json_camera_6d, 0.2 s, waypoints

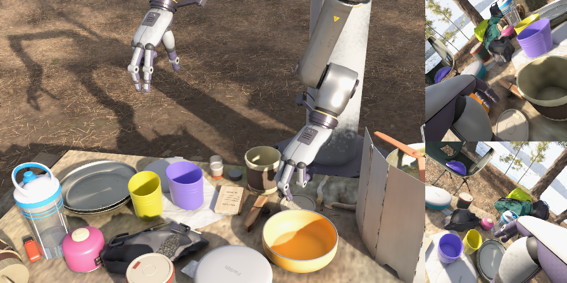R -126 -157 1103, 8 84 53, -56 48 -68, 106, tips 16 -12 136, 28 115 137, 6 116 138, -11 31 88. L 197 100 1077, 8 85 52, 73 -40 56, 72, tips 17 -7 137, 27 -96 138, 6 -95 138, -11 -31 88. Camera 735, -8 -84 -53
{"right": {"position": [-0.126, -0.157, 1.103], "rotation": [0.827, 0.244, -0.506, -0.557, 0.477, -0.680], "gripper": 0.106, "thumb": [0.016, -0.012, 0.136], "index": [0.028, 0.115, 0.137], "middle": [0.006, 0.116, 0.138], "ring": [-0.011, 0.031, 0.088]}, "left": {"position": [0.197, 0.100, 1.077], "rotation": [-0.684, -0.331, 0.650, 0.726, -0.402, 0.558], "gripper": 0.072, "thumb": [0.017, -0.007, 0.137], "index": [0.027, -0.096, 0.138], "middle": [0.006, -0.095, 0.138], "ring": [-0.011, -0.031, 0.088]}}

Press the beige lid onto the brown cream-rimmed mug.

{"right": {"position": [-0.126, -0.157, 1.103], "rotation": [0.827, 0.244, -0.506, -0.557, 0.477, -0.680], "gripper": 0.106, "thumb": [0.016, -0.012, 0.136], "index": [0.028, 0.115, 0.137], "middle": [0.005, 0.116, 0.138], "ring": [-0.011, 0.031, 0.089]}, "left": {"position": [0.199, 0.120, 1.089], "rotation": [-0.684, -0.330, 0.650, 0.725, -0.401, 0.560], "gripper": 0.073, "thumb": [0.017, -0.007, 0.137], "index": [0.027, -0.096, 0.138], "middle": [0.005, -0.096, 0.138], "ring": [-0.011, -0.031, 0.088]}}
